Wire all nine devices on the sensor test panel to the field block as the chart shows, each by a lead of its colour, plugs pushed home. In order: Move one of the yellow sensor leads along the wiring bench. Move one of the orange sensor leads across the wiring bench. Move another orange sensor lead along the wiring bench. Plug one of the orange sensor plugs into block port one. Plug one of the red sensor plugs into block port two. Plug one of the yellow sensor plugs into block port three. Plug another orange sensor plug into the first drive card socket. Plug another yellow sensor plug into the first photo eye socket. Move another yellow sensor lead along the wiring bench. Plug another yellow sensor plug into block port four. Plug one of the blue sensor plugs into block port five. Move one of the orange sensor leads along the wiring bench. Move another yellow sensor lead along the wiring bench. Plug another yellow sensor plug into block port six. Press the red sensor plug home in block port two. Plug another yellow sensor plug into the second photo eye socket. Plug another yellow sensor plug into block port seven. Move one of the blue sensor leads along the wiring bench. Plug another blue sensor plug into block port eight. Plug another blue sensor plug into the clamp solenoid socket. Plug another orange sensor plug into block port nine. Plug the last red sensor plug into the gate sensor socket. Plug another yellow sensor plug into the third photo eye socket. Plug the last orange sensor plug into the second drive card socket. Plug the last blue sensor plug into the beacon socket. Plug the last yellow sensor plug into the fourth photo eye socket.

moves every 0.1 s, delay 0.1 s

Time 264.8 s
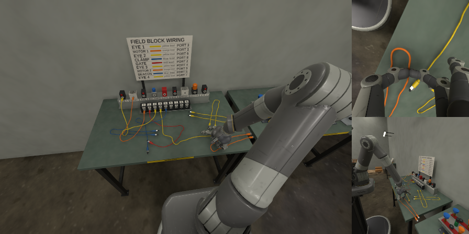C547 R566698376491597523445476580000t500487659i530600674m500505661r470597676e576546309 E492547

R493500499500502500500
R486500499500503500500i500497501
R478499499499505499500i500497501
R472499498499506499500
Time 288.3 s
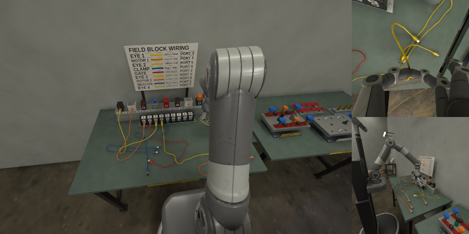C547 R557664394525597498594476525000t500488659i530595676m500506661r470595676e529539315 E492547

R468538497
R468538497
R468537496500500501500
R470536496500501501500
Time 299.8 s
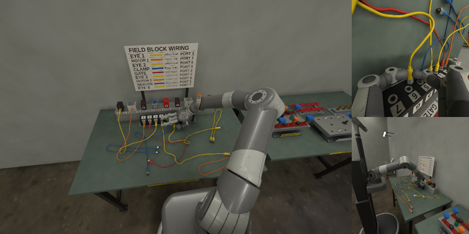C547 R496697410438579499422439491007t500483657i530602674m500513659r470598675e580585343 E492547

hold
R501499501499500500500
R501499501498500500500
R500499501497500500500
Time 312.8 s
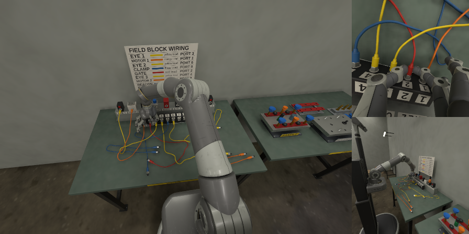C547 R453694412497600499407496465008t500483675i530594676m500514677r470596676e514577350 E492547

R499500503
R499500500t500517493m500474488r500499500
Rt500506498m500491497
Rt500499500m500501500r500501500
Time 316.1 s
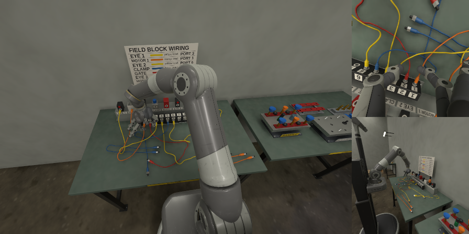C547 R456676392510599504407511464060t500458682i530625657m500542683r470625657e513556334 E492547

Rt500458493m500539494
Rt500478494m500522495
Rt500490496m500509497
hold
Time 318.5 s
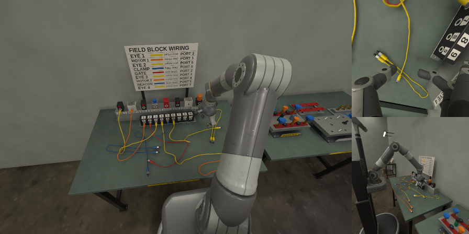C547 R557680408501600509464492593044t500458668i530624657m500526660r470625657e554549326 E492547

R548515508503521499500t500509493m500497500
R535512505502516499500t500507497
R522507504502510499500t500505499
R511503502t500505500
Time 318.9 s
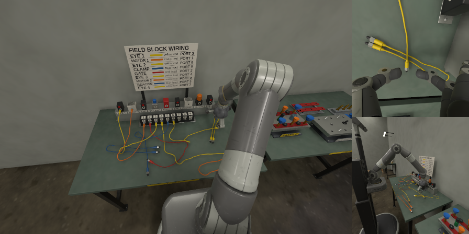C547 R576686410504599511492489599030t500469657i530624657m500523660r470625657e558553329 E492547

R503501500501501500500m500499499
Rt500505499i500498502m500494497r500498502
Rt500500501i500500499m500499500r500500499
Rt500503499i500498501m500495499r500498502
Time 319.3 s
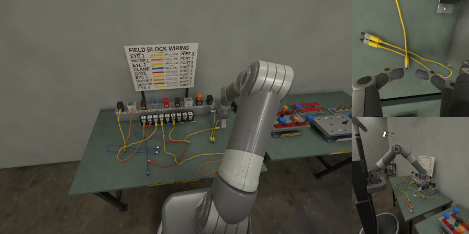C547 R578686411504599512494488599022t500474657i530624658m500520658r470624658e559553329 E492547

Rt500501501i500502498m500503502r500502498
R500501500i500503497
R500505500500499500500i500503497r500503497
R501512499500498500500i500505496r500503497
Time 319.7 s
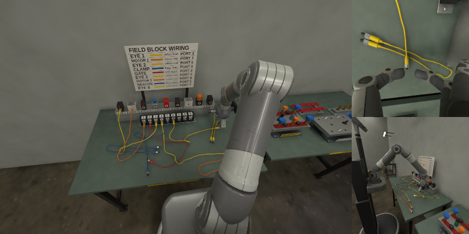C547 R577687411505599513494488599023t500475658i530620661m500521660r470623659e559553330 E492547

R502521499500497500500
R503527499500496500500i500505496
R502527499500497500500i500504496
R501523499i500502498
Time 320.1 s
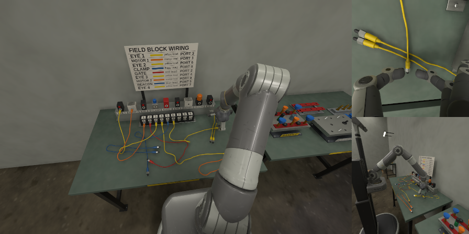C547 R578697410504599512489488599023t500475658i530623659m500522660r470622659e562559334 E492547

R500516499501499499500
R500511500
R500507500500500500500
R500504500
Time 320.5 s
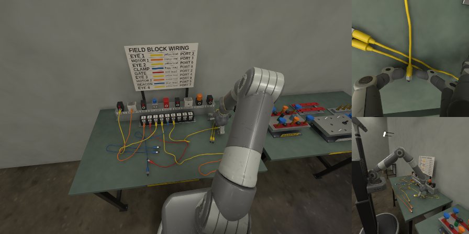C547 R579704410504599513488488599023t500475658i530624657m500522660r470622659e562562337 E492547

R500502500
Rt500504500m500496500r500503497
Rt500505500m500495500
Rm500495500
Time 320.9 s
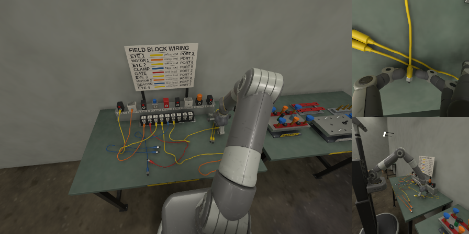C547 R579704410504599512488488599020t500477657i530624657m500520660r470622660e562562337 E492547

Rt500503501m500495500r500503497
Rt500503501m500495500
Rm500495500
Rt500499500m500499500
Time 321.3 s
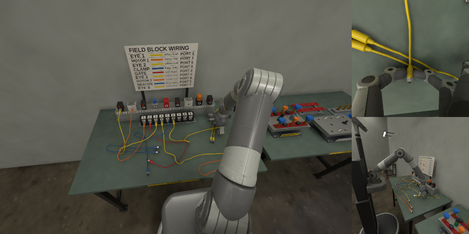C547 R579704410504599512488488599010t500481658i530624657m500515660r470621660e562562337 E492547

Rt500503497i500497503m500492495r500502498
Rt500509494i500493506m500484489r500498501
Rt500513493i500493506m500478486r500495504
Ri500492506m500480488r500493505
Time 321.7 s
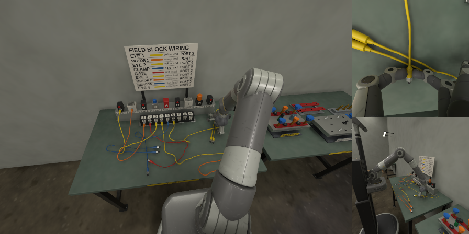C547 R579704410504599512488488599007t500482656i530620661m500512659r470617663e562562337 E492547

Rt500513494i500492506m500480488r500495504
Ri500492506r500497502
Rt500513493i500492505
Ri500492505m500479487r500499500
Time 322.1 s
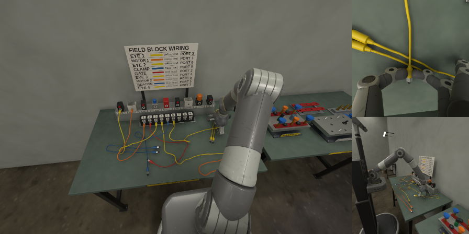C547 R579704410504599512488488599006t500483657i530611668m500512659r470608670e562562337 E492547

R500499500i500493504r500501499
R500496500i500492504
R500492500
R500486500i500494503
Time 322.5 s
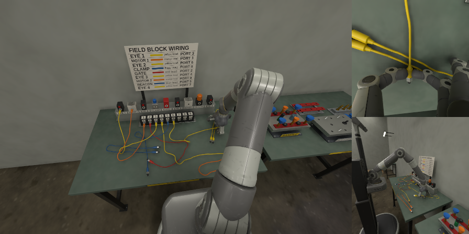C547 R579703410504599513488488599006t500483657i530601673m500512659r470603673e562561336 E492547

R500481500i500494503
R500483500
R500490499
R500495500
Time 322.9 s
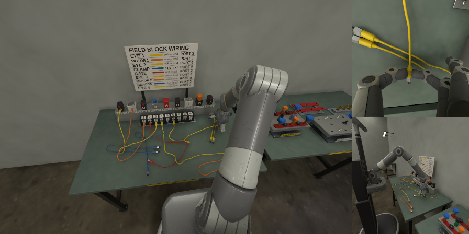C547 R579697410504599513488488599006t500483657i530596676m500512659r470603673e561558333 E492547

hold
hold
hold
R497495499500499500500
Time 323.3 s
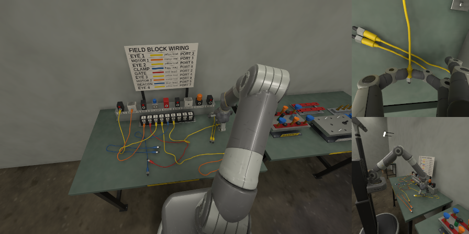C547 R579695410504599513488488599006t500483657i530595676m500512659r470603673e561557333 E492547

R492488498501497500500
R482478494503493501500
R472470490504489501500
R463466487504485501500
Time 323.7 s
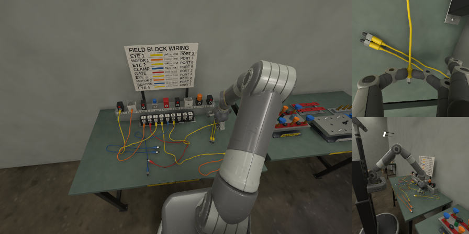C547 R571686408502599517478484596006t500483657i530595676m500512659r470603673e559550325 E492547

R458466486505483502500
R456466486505483502500
R456465485504483503500
R456465485504483504500
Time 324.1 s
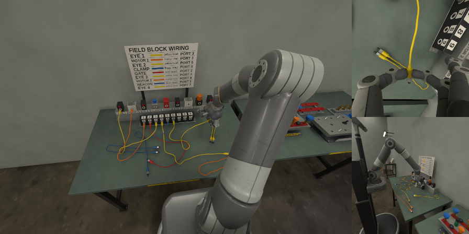C547 R551671402494597524454476585006t500483657i530595676m500512659r470603673e554539311 E492547

R456466486504483504500
R454472490504483504500
R452481495504482505500
R449492502504482505500
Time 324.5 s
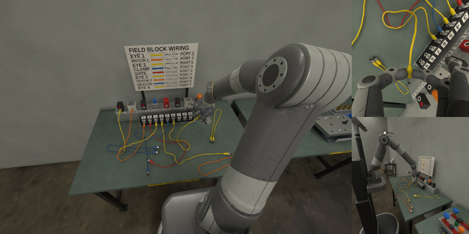C547 R530658397482594528435467568006t500483657i530595677m500512659r470603673e551533300 E492547

R446501507503483505500
R444507509503483506500
R443509511503483506500
R444509511503483506500
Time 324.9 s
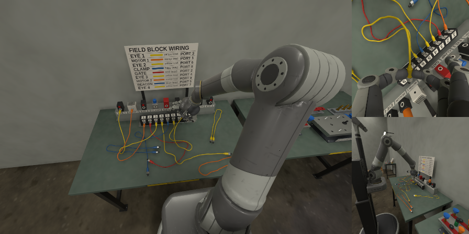C547 R505660401469591526422459547006t500483657i530595677m500512659r470603673e553537309 E492547

R444509511503483506500
R444509511502483506500
R444509511502483506500
R444510511502484507500
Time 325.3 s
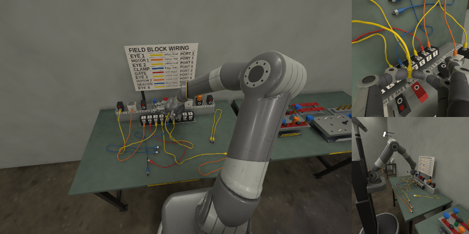C547 R480664406455588518416452524006t500483657i530595677m500512659r470603673e554547324 E492547

R443510511502484507500
R444509511501483506500
R445509512501484506500
R452510514501486507500
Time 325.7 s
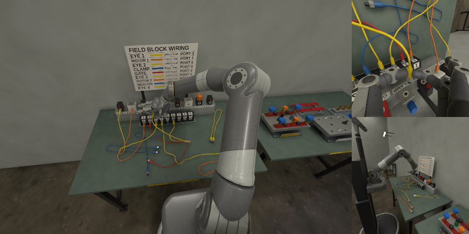C547 R455669411444583507417444501006t500483657i530595677m500512659r470603673e550563341 E492547

R461510516500489507500
R475510521500493506500
R487509523500497506500
R495507519500500505500
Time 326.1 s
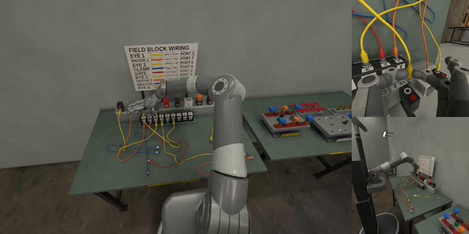C547 R442673419437577499423437492006t500483657i530595677m500512659r470603673e546579352 E492547

R499504512500501503500
R499502505500500502500
hold
R501500501
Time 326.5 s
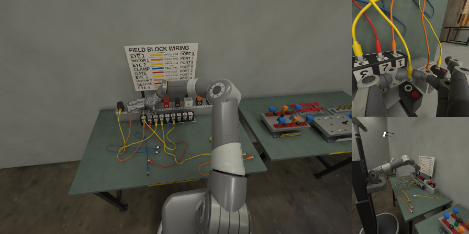C547 R441674423434575498425434492006t500483657i530595677m500512659r470603673e546583354 E492547

hold
hold
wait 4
R500499501500501500500
R500498503501502500500
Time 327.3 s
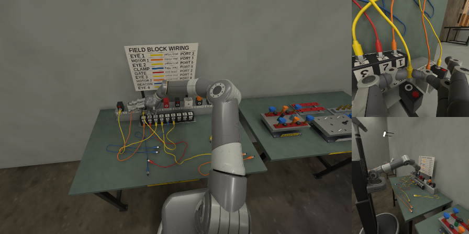C547 R442674423434575499425434492006t500483657i530595677m500512659r470603673e546583354 E492547

R500498505501503500500
R500499507500503500500
R499500507
R499501505
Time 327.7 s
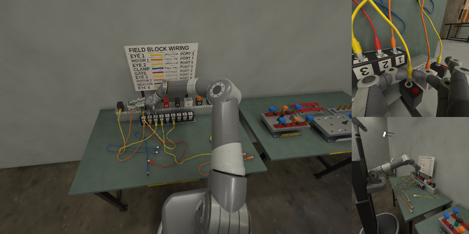C547 R441673425434575502425434495006t500483657i530595677m500512659r470603673e545583354 E492547

R499501506
R499501507
R499500508m500480488
R499499509
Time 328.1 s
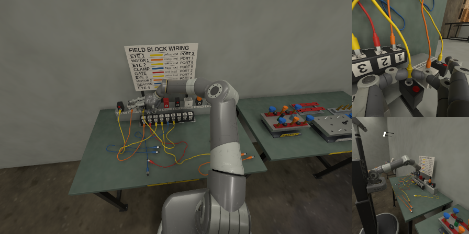C547 R441674428434575502425434495005t500483657i530595677m500512659r470603673e543585355 E492547

R500499510
R500500510
R499500508
hold
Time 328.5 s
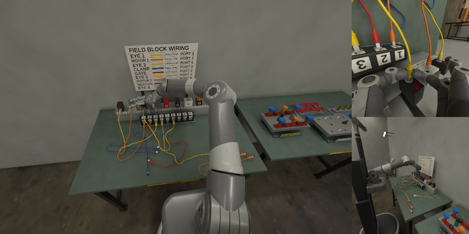C547 R441674430434575501425434495005t500483657i530595677m500512659r470603673e542586356 E492547

hold
hold
hold
hold
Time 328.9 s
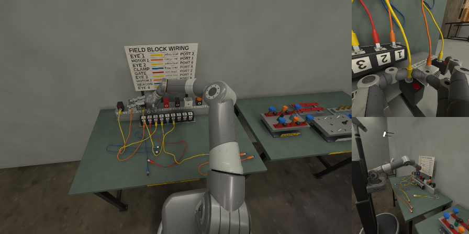C547 R441674430434575502425434495005t500483657i530595677m500512659r470603673e542586356 E492547

Rm500479487
hold
R499500506
R500500503
R500500500t500509495m500485491r500503498
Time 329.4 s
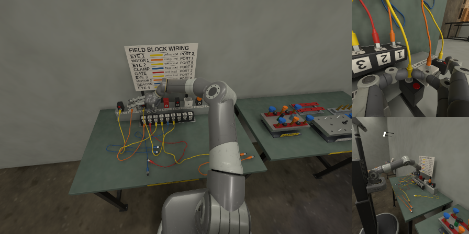C547 R441674430434575502425434495005t500483657i530595677m500512659r470603673e543586356 E492547

Rt500503499m500495498r500501499
Rt500499500m500501500r500501500
Rt500498500m500502500
Rt500496500m500503500
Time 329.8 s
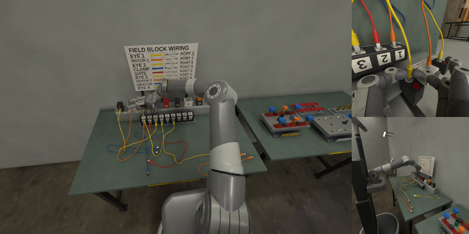C547 R441673429434575502425434494009t500481657i530595677m500513659r470602674e543585355 E492547

Rt500495500i500502499m500505500r500503498
Rt500492500i500516492m500509500r500512492
Rt500495500i500520488r500516489
Rt500498501i500520487r500515489
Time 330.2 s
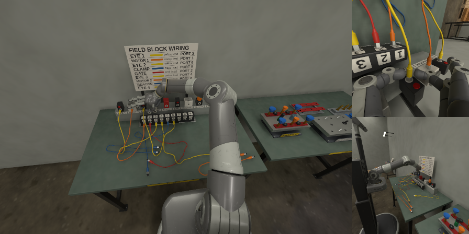C547 R441674429434575502425434494021t500476657i530605672m500520659r470610669e543585355 E492547

Ri500511491m500501501r500510491
Ri500510492r500505496
Rr500505496
R501499499i500504496
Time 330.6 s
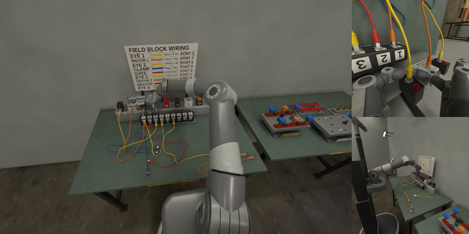C547 R441674429434575502425434494024t500475658i530618663m500522660r470621661e543585355 E492547

R502498497i500505496r500504496
R504495494i500505496
R507490487501500497500i500504497
R510485480501501495500i500505496
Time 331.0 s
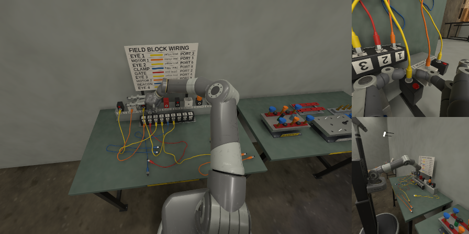C547 R443671426435576502424436494024t500475658i530622660m500522660r470624657e545581353 E492547

R513483473500505492500
R518484472500511490500
R527487477499521490500
R534491482498529492500
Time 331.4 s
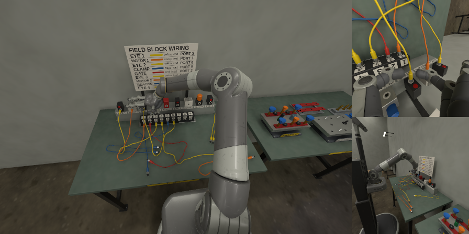C547 R449665416445583511417444505024t500475658i530624657m500522660r470624657e545566344 E492547

R539493486498534494500
R542495489497537494500
R541496491497537495500
R536497492498533496500
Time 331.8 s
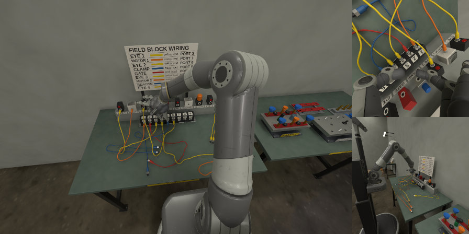C547 R470663410467588534431453556024t500475658i530624657m500522660r470624657e533541320 E492547

R533498493497530496500
R533500493496530496500
R534502492496531496500
R535502492496532497500
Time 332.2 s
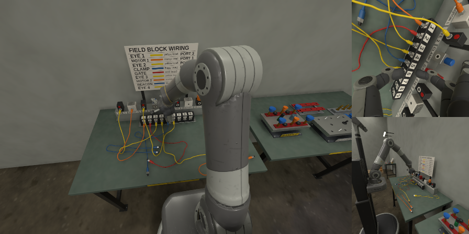C547 R486663406488591540464459584024t500475658i530624657m500522660r470624657e520536308 E492547

R539503492496535497500
R546505491494541498500
R550506489494545499500
R551506489494545499500
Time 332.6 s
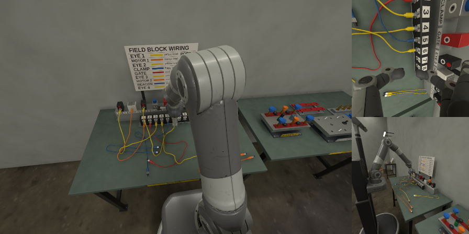C547 R506664402511594532520466592024t500475658i530624657m500522660r470624657e513536305 E492547

R551506489494545500500
R550506490494545502500
R550509489495545503500
R550514489495545503500e504512523
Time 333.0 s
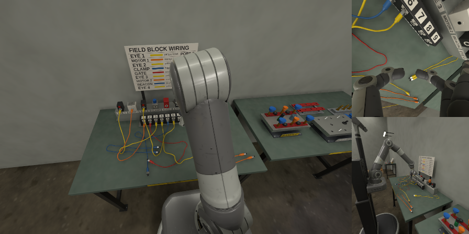C547 R526667397522597514571474565024t500475658i530624657m500522660r470624657e511538308 E492547

R549520489496544504500e508514527
R549526490498543505500e509516529
R548529489499541505500
R545529489500539505500
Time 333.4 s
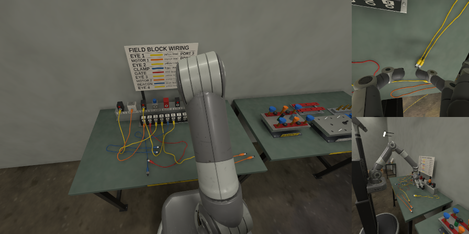C547 R550678390516598493599484498024t500475658i530624657m500522660r470624657e515546323 E492547

R537523492501532504500
R525516494501522502500
R513508496501512501500
R504503498
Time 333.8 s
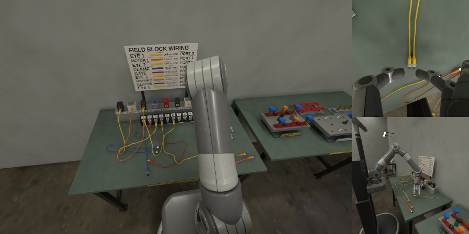C547 R562686387509599490592488462024t500475658i530624657m500522660r470624657e520551331 E492547

R501500500
hold
hold
hold
R499506499500499499500
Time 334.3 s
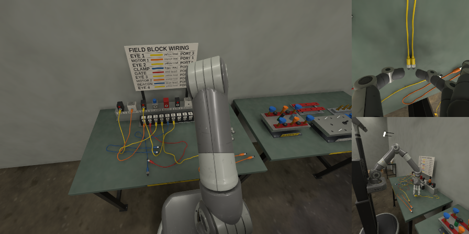C547 R562686387509599490592488462024t500475658i530624657m500522660r470624657e520551331 E492547

R499515499500498499500
R498525498500497499500
R498530498500496498500
R497527499500496498500
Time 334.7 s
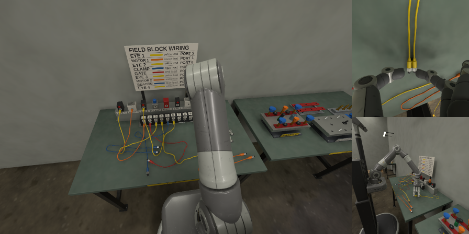C547 R562694387511599490593487465024t500475658i530624657m500522660r470624657e520554334 E492547

R495520501
R494512502
R491506502
R490504503500499500500
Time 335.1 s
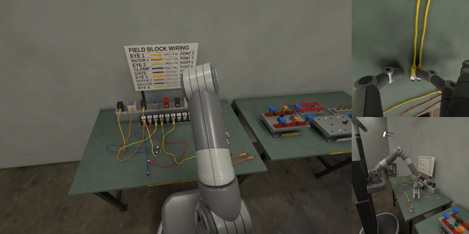C547 R559702387512599490593485467024t500475658i530624657m500522660r470624657e517559338 E492547

R490504503m500501500
R491503503
R491502503
R493502502
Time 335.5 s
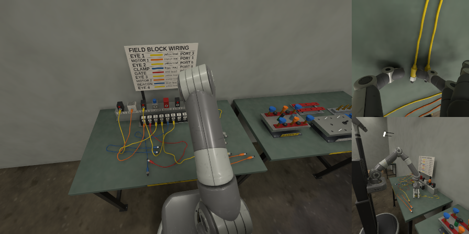C547 R555703389512599490594485468025t500475658i530624657m500523660r470624657e515561339 E492547

R495502501
R498502501
Rm500499500
hold
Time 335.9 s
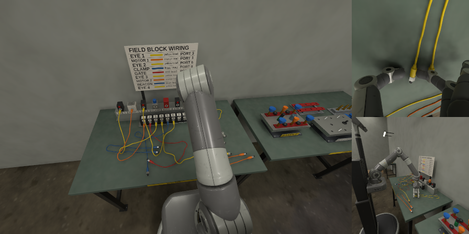C547 R554704389512599490594485468023t500476657i530624657m500523660r470624657e514561339 E492547

Rt500503501m500496500
Rm500500501
Rt500503501m500501500
Rt500503501
